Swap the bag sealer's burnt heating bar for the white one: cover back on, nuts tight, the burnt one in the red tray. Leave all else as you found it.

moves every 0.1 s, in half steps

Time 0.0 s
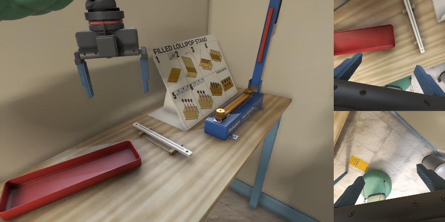C527 R632534352500600500599500514110e731498276 L471540348500600500599500514110e383503259

R499496499500500500496 L499498499500500500497
R484500510500506500500 L511500503500506500500
R460506528500514500492 L530502510500512500492
R437512548500522500500 L548508520500520500500
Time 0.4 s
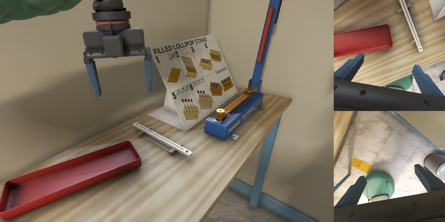C527 R627535356500600500600500507102e729497279 L475540349500600500600500508102e385503261

R425516560500526500495 L559512526500526500495
R420516562501528499500e427472580 L568512526500530500500e543498561
R420514562503528500495e422470577 L571510526501530499495
R419512560503528500500 L571508526501530499500
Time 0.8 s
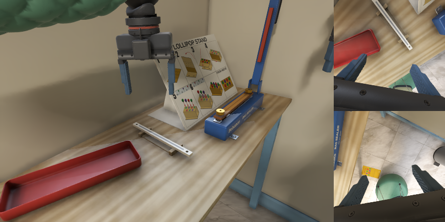C527 R611539370500600500599500487092e715491294 L490543355500600500599500487092e393502273

R420516562501528501495 L568510526501530499495
R419516563501528501500 L568510526501530501500
R419516563501530501495 L569510527500530500495
R420514562500530500500e410492566 L568510526501528499500e553506557
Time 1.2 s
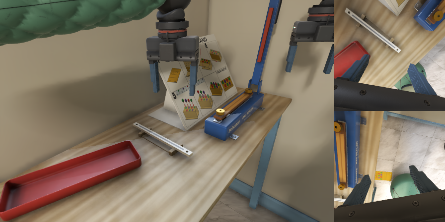C527 R595544384500600499594500467082e700489308 L504546361500600499594500466082e402503284

R419514563501528499495e402490566 L571510526501530499495
R418514562503528500500e403498562 L569508527501530499500
R422516560503528500496e405506557 L568510526500528500495
R420516562501528501500e399510557 L568510526500528500500
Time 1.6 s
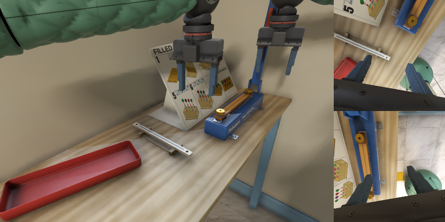C527 R578547398500600500585499448073e682487320 L519549367500600500585500447072e414503294

R423514562501528501497e398510553 L565510526501528499500
R432514553503526500500 L554508520501524499500
R443510542503520500500 L542504514503518500500
R464502527500512500500 L527500507501512501500
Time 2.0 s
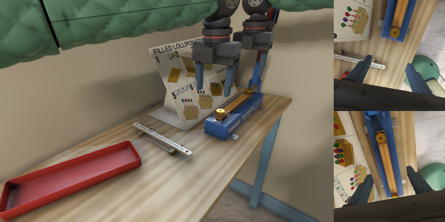C527 R565551409500600500575500434070e665487328 L530551371500600500575500434072e423504302

R487498510500506500500 L510498501500504500497
R497496500 L501496499500500500497
L499496499501500499497
L500496497501500499497
